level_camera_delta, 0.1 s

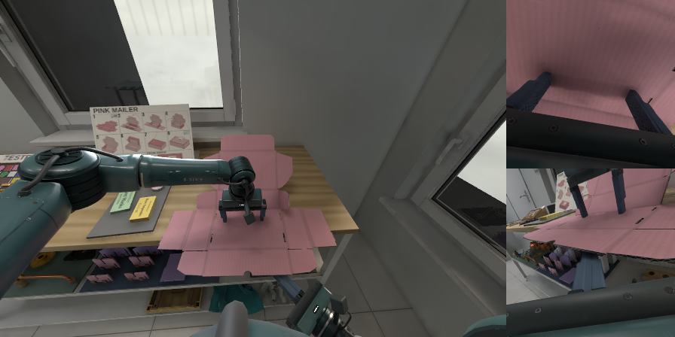R 65 485 203, -67 0 74, 74 0 67, 0. L -32 449 361, -1 99 14, -100 0 -4, 110. Base. Camera 1205, 0 57 82, 100 0 0

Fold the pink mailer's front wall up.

R497500507499502500500 L499509500500500500501 B500500500
